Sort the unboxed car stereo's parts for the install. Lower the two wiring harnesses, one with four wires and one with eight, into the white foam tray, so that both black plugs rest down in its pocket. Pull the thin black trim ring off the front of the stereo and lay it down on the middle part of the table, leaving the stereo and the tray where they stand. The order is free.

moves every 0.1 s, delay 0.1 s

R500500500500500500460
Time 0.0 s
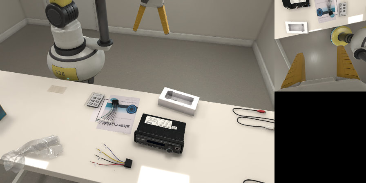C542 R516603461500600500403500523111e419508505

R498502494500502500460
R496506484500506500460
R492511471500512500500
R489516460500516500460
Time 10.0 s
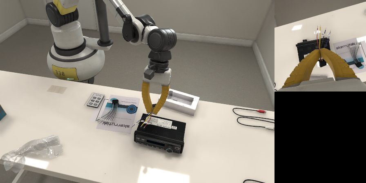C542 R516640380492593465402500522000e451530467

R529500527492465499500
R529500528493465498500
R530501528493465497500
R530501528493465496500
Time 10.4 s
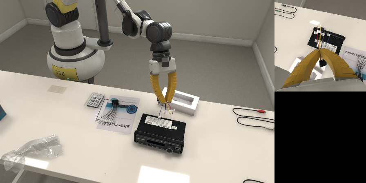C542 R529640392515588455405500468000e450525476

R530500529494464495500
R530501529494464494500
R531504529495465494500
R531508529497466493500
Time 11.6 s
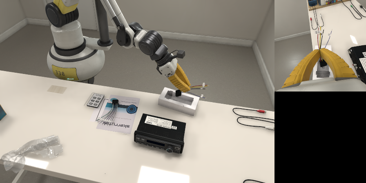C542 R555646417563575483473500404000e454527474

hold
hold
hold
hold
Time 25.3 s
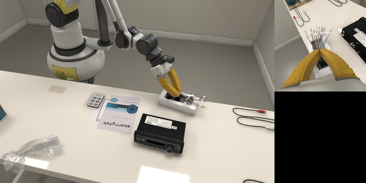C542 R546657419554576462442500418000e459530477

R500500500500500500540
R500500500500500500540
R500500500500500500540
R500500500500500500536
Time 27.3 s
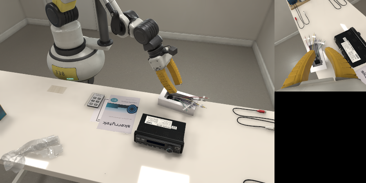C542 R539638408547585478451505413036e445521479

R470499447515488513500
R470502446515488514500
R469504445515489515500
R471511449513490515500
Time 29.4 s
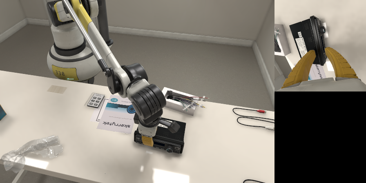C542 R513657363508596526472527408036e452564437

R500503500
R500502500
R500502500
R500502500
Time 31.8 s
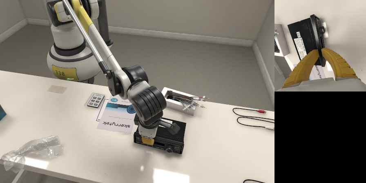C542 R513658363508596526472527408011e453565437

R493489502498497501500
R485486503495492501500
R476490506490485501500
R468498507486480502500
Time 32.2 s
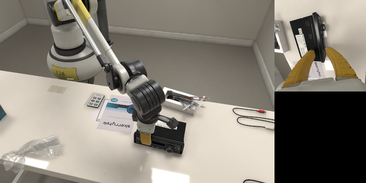C542 R510654364505597523478524405040e451559439

R467505508485479502500
R473511507487482501500
R485519503492489501500
R496525501
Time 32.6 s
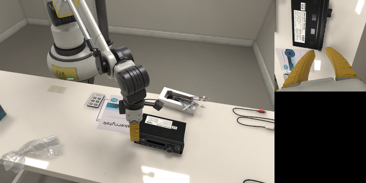C542 R497656368500600503506503400040e446542448

R502527499
R502523498500500500500
R501513494
R501504489
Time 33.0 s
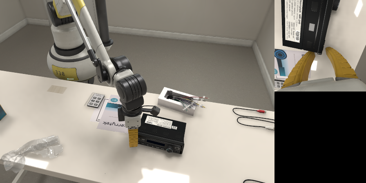C542 R496667367500600500509500400040e448547445

R501500485
R501500482
R501500481
R502500480
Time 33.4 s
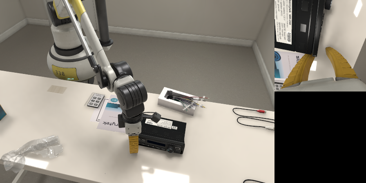C542 R496668361500600501509501400040e448551442

R502500480
R502499483
R501495492500501497500
R500491500500501493500
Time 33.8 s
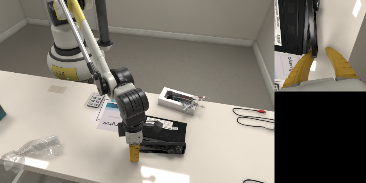C542 R497667353500600501509501400040e448557438

R499490502500502490500
R499490500500502488500
R500492499501502489500
R500494500501501492500
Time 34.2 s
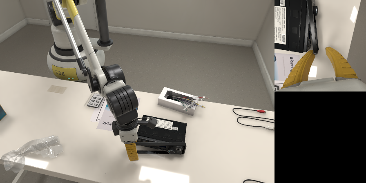C542 R497663353513599501507500400040e444552439

hold
R500499500500500499500
hold
hold
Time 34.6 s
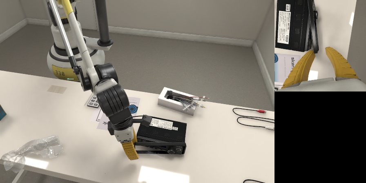C542 R497662353521598501506500400040e441550439

R505500499500500500460
R510500498
R508500498
hold
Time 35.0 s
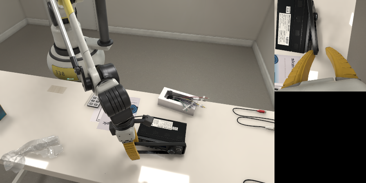C542 R499661352521598501506500400040e442551439

hold
hold
hold
hold
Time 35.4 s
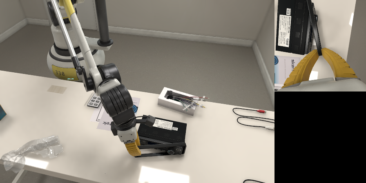C542 R500661352521598501506500400009e443551439

hold
hold
R500501501503501500500
R501500501506502501500
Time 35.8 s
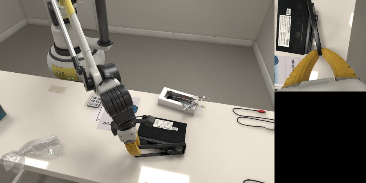C542 R500661352521598502506501400008e443551439

R501500501510503502500
R501499502512504502500
R501498502514505502500
R501497502515506502500
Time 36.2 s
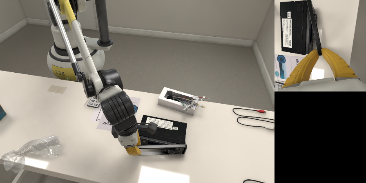C542 R500661353518597516500516401008e443558436

R501496501513506502500
R501494501512506504500
R501494501509506504500
R500495499506506503500
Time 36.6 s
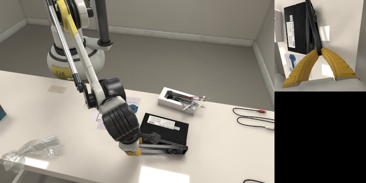C542 R501658354516593532492534406009e445570430

R496497492503511502500
R492499484500516501500
R490499480498518501500
R492499481498517501500
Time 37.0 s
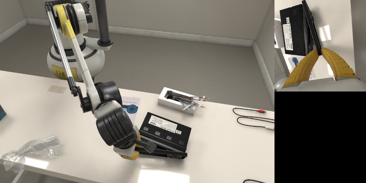C542 R498658349519593532475536410009e443575428

R496498489499511500500
R498498496500505500500
hold
R500500500
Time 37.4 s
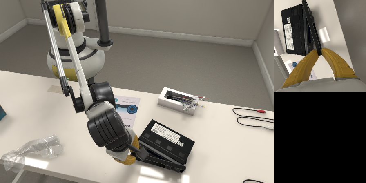C542 R497657345522594527463534413009e441573428

R500500500501501499500
hold
hold
R500500502500499500500
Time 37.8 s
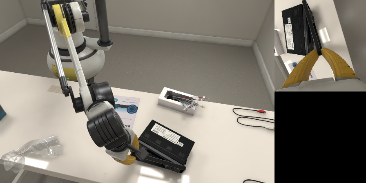C542 R497657345522594527463534413009e441573428

R501500504500496499500
R502500507500492499500
R502501509501489498500
R502501511501488498500
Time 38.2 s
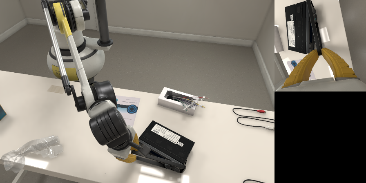C542 R497658347521594528471533410009e442572428

R502501512500487498500
R502501512500486498500
R502501511500487498500
R501503509497490497500
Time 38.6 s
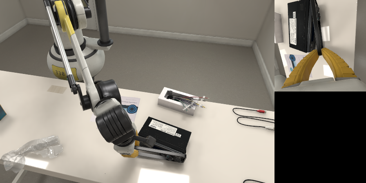C542 R498659352517593531491533406009e443571429

R500505507493492496500
R500504504490494496500
R500503500489494497500
R500502497488494498500
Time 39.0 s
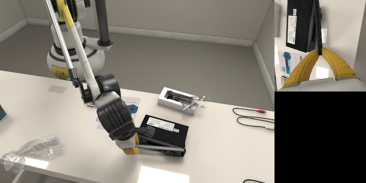C542 R498661355519596522503522403009e443562433

R500501495487495498500
R501500495488496498500
R501500495490496499500
R501500496494497499500
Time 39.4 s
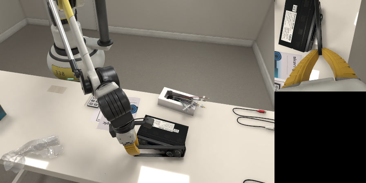C542 R498661353520598507511505401009e442554437

R500500498496498499500
hold
hold
hold
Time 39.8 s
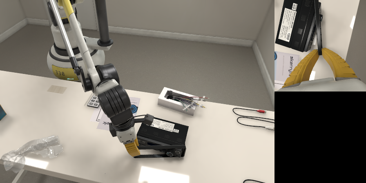C542 R499661352521598502514499401009e442551439

R500501494500504500500
R502501486500508500500
R512500471500509500500
R520501461500509500500
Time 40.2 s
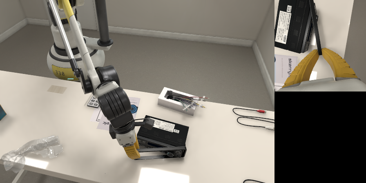C542 R499661348521598501507500400009e442553437

R516501472499506500500
hold
R502500500
hold
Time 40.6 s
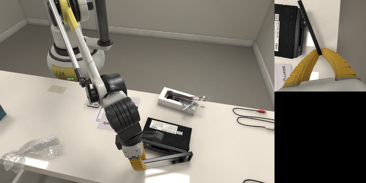C542 R504661339520598500500500400009e445565433

hold
hold
R501501497492501498500
R500500491486502497500
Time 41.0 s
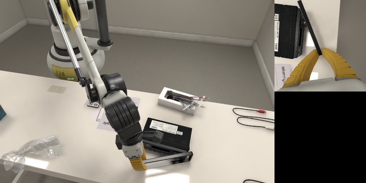C542 R504661338521598499500499400009e445564433

R498500475487508498500
R496500460492515499500
R495501468496516499500
R496501485498513499500
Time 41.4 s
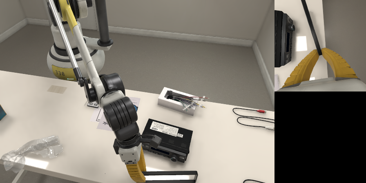C542 R503661326521596480485483403009e444562433

R497500494498508500500
hold
hold
hold
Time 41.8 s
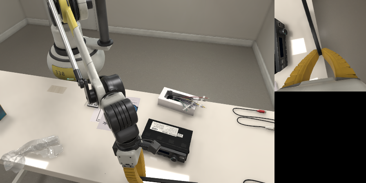C542 R502661324520595476476481405008e444564433

R496491503
R490482508
R480479517498501501500
R471484523496501501500
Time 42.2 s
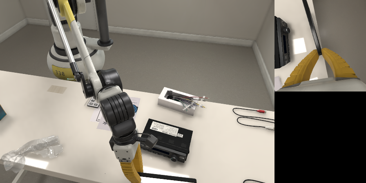C542 R499656327519595476476480405008e443559435

R465491529495502501500
R461498532495502502500
R461501533496502503500
R460501532496502503500
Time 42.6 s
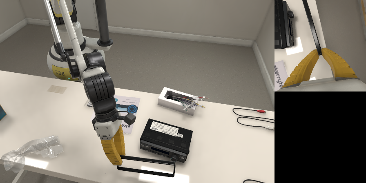C542 R483653340517593466474471408008e436540445

R460501532495502503500
R460501533495502502500
R460501532495502502500
R460501532495502503500
